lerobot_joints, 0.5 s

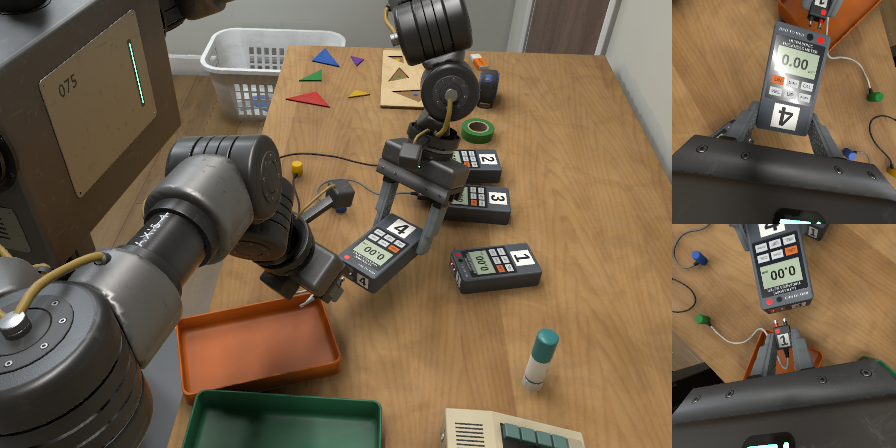R joints 101 35 -93 130 -62 -6 -59, 458 -96 95, 21 43 -88, 90 -43 0, 21. L joints 109 13 -111 89 -54 32 -123, 533 29 94, -16 -34 -93, -90 43 0, 65. Torso joints 589. Camera 620 -625 686, -20 72 -66, 96 27 0
{"right_j1.pos": 101.1, "right_j2.pos": 35.2, "right_j3.pos": -93.1, "right_j4.pos": 129.7, "right_j5.pos": -62.0, "right_j6.pos": -5.8, "right_j7.pos": -59.4, "right_grip.pos": 19, "left_j1.pos": 109.3, "left_j2.pos": 13.3, "left_j3.pos": -111.4, "left_j4.pos": 88.5, "left_j5.pos": -54.1, "left_j6.pos": 32.4, "left_j7.pos": -122.7, "left_grip.pos": 59, "t1.pos": 588.9}

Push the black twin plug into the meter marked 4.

{"right_j1.pos": 101.0, "right_j2.pos": 34.6, "right_j3.pos": -93.1, "right_j4.pos": 129.2, "right_j5.pos": -62.0, "right_j6.pos": -5.9, "right_j7.pos": -59.3, "right_grip.pos": 0, "left_j1.pos": 109.4, "left_j2.pos": 13.3, "left_j3.pos": -111.4, "left_j4.pos": 88.5, "left_j5.pos": -54.1, "left_j6.pos": 32.6, "left_j7.pos": -122.7, "left_grip.pos": 50, "t1.pos": 589.0}
